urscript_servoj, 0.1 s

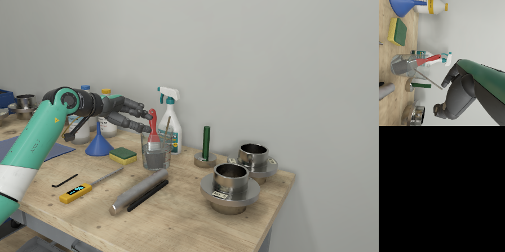R joints -7 3 128 -24 -57 -45, 674 -43 218, 57 -69 -44, 82 53 22, 33, tips 21 22 153, 22 96 155, 9 55 92. Camera -59 -602 511, 83 46 -31, 50 -87 4
servoj([-0.1169, 0.0478, 2.2365, -0.4206, -0.9939, -0.7808])
rq_move(184)
set_thumb([0.021, 0.022, 0.153])
set_index([0.022, 0.096, 0.155])
set_middle([0.009, 0.055, 0.092])

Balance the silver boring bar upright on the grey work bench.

servoj([0.0132, 0.0838, 2.2655, -0.0611, -1.1678, -1.0795])
rq_move(198)
set_thumb([0.021, 0.027, 0.152])
set_index([0.022, 0.088, 0.154])
set_middle([0.009, 0.055, 0.091])
